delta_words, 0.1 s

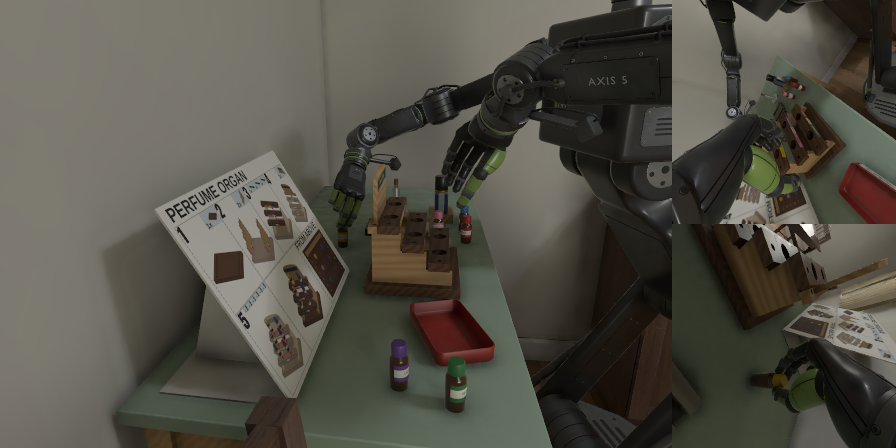R 1 341 1045, -42 91 -3, 8 0 -100, 14, tips 15 32 124, 24 62 125, 6 59 125, -10 40 66, -21 39 59. L 201 192 712, -40 90 15, -28 3 -96, 53, tips 15 -13 125, 21 -81 126, 4 -80 125, -12 -81 122, -27 -83 109. Base. Camera 1185, -1 31 95, 100 4 0

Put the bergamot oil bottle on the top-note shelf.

R up 9 away 1 close 14t500508498i500496499m500497498r500500497l501500497 L right 0 close 1t500500500i500500500m500500500l500500500 B500500500
